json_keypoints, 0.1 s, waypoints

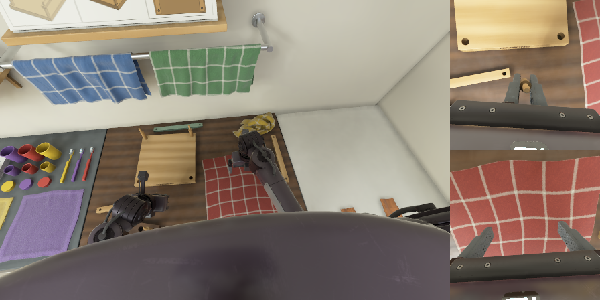R 421 -135 843, 0 0 -100, 0 -100 0, 110. L 337 201 876, 41 -9 -91, -21 -98 0, 15. Base. Head -8 60. Camera 119 -9 1557, 49 -7 -87, -14 -99 0
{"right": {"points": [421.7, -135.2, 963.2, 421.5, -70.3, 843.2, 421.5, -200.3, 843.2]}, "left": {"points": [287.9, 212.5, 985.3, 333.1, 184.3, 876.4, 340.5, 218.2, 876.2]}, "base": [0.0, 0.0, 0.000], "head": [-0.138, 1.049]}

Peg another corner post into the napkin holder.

{"right": {"points": [421.4, -135.6, 963.5, 421.3, -70.6, 843.5, 421.3, -200.6, 843.5]}, "left": {"points": [349.9, 152.3, 985.2, 397.1, 132.3, 876.3, 401.3, 151.9, 876.4]}, "base": [-0.2, -0.2, 0.000], "head": [-0.138, 1.045]}
